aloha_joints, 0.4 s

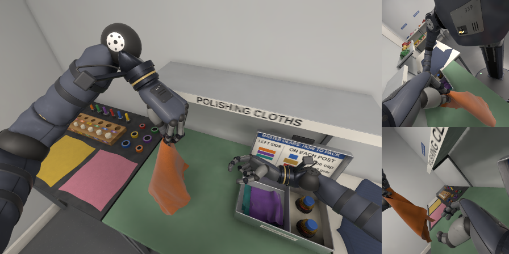R joints 15 58 -39 100 147 -43 -16, 432 -148 231, -35 92 -17, 94 35 0, 35, tips 15 21 124, 24 72 125, 6 72 125, -10 40 66, -21 39 59. L joints 76 28 -50 102 113 -100 -43, 409 54 422, 0 0 -100, 54 84 0, 0, tips 15 -42 126, 24 -49 125, 6 -49 126, -10 -43 56, -22 -41 51. Torso joints 804. Head 0 43. Camera 133 0 721, 73 0 -68, 0 -100 0
[1.324, 0.481, -0.877, 1.785, 1.974, -1.739, -0.753, 0.00, 0.015, -0.042, 0.126, 0.024, -0.049, 0.125, 0.006, -0.049, 0.126, -0.010, -0.043, 0.056, -0.022, -0.041, 0.051, 0.260, 1.017, -0.680, 1.750, 2.568, -0.757, -0.284, 0.37, 0.015, 0.021, 0.124, 0.024, 0.072, 0.125, 0.006, 0.072, 0.125, -0.010, 0.040, 0.066, -0.021, 0.039, 0.059, 0.804, 0.000, 0.750]

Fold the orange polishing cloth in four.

[1.373, 0.456, -0.944, 1.722, 2.048, -1.786, -0.913, 0.01, 0.018, -0.076, 0.110, 0.019, -0.035, 0.118, 0.004, -0.033, 0.117, -0.011, -0.043, 0.056, -0.021, -0.041, 0.052, 0.261, 1.016, -0.681, 1.750, 2.567, -0.756, -0.284, 0.37, 0.015, 0.022, 0.124, 0.024, 0.072, 0.126, 0.006, 0.072, 0.125, -0.010, 0.040, 0.066, -0.021, 0.039, 0.059, 0.804, 0.000, 0.750]
